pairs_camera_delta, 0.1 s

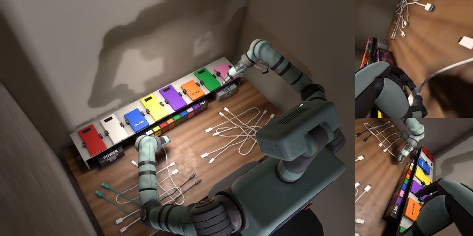R 250 -166 1337, -5 47 88, -94 27 -20, 61, tips 13 -11 103, 13 89 104, 5 37 62. L -76 131 1396, -19 30 93, -83 46 -32, 5, tips 15 -27 91, 15 -51 92, 5 -38 53. Base. Camera 2074, 2 -54 -84

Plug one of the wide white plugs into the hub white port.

R: position x=+0 y=+0 z=+0 grip=-1 thumb thumb_x=+0 thumb_y=+0 thumb_z=+0 index index_x=+1 index_y=+0 index_z=+0 middle middle_x=+0 middle_y=+0 middle_z=+0 | L: position x=+1 y=+0 z=+0 rotation rx=-0.1 ry=+0.0 rz=+0.0 grip=-5 thumb thumb_x=+0 thumb_y=-6 thumb_z=-3 index index_x=+1 index_y=+6 index_z=-3 middle middle_x=+0 middle_y=+0 middle_z=-1 | base forward=+0 left=+0 turn_left=+0.0
